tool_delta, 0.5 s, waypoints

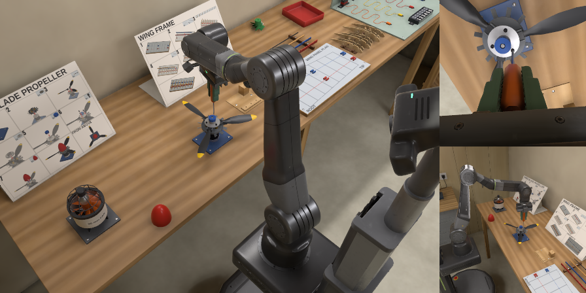R -20 867 1011, -1 100 0, -49 0 87, 20. Base. Camera 1068, 0 75 67, 100 0 0

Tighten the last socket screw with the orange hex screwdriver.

R499499500500501364480
